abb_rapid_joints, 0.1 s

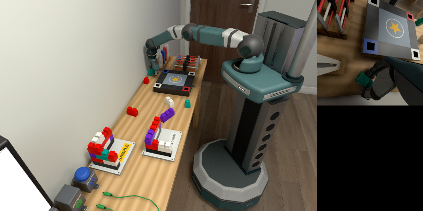R joints 62 83 37 60 -167, 370 -624 34, 16 -58 -80, -22 77 -60, 39, tips 15 18 124, 21 72 125, 4 73 125. Torso joints 707. Base. Camera 765 744 845, -23 -74 -63, -94 34 -6
MoveAbsJ [61.8,83.2,36.8,60.0,-167.5], vmax, fine, tool0;
g_MoveTo 39.0;
Set_thumb [15.4,18.4,124.3];
Set_index [20.6,72.2,125.3];
Set_middle [4.2,72.7,125.1];
Set_torso [707.3];
Set_base [0.0,0.0,0.0];

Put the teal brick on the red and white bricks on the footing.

g_MoveTo 31.3;
Set_thumb [15.4,22.4,124.3];
Set_index [20.6,67.2,125.3];
Set_middle [4.2,67.7,125.1];
